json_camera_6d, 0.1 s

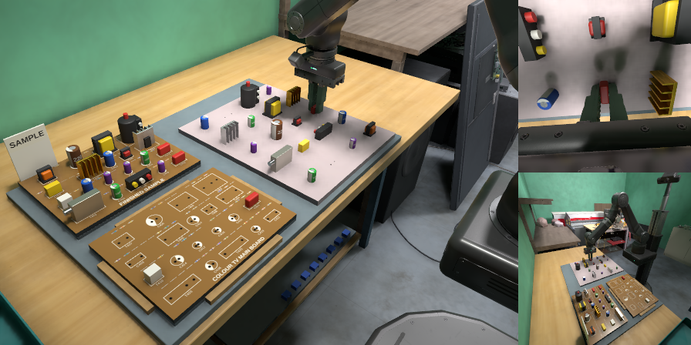R 140 -163 1026, -1 80 60, -76 -40 52, 11. Camera 1291, 1 -80 -60
{"arm": {"position": [0.140, -0.163, 1.026], "rotation": [-0.655, 0.450, -0.607, -0.755, -0.399, 0.520], "gripper": 0.011}}

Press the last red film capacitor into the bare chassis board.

{"arm": {"position": [0.140, -0.169, 1.022], "rotation": [-0.655, 0.450, -0.607, -0.755, -0.399, 0.520], "gripper": 0.000}}
